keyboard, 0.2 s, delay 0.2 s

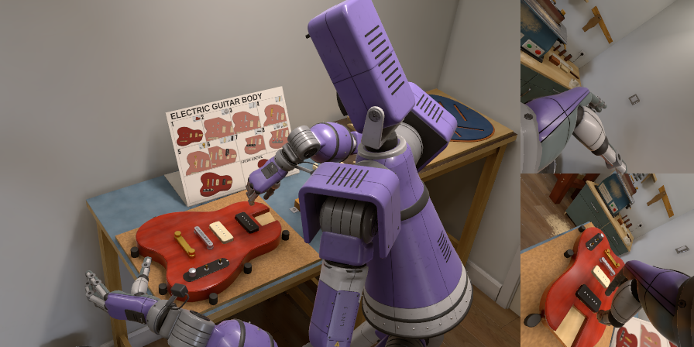R 49 1032 1324, -15 93 34, -84 7 -55, 18, tips 15 24 124, 15 70 126, 7 44 74, -10 40 66. L -244 872 867, -31 0 95, 94 -12 31, 96, tips 15 12 123, 21 -106 124, 4 -106 125, -13 -107 122. Base. Camera 1181, 3 58 81, 100 -5 0

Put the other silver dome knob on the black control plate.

R> d3 f3 s1 k2 q2 j1
